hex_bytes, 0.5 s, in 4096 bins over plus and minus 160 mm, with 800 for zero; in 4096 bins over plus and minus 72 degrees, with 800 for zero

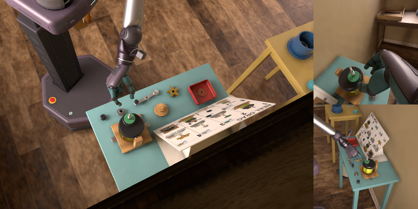R -10 890 357, 36 76 -54, -82 -1 -57, 24, tips 15 19 124, 15 73 125, 6 43 75, -10 40 66, -21 39 59. Base. Camera 1891, 11 93 36, 99 -12 0

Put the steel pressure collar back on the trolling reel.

4087C2B6D7DB7FC83AD6280B83E7F28087B57F28017FE7ED80B7FF7F880A8007F0800800800
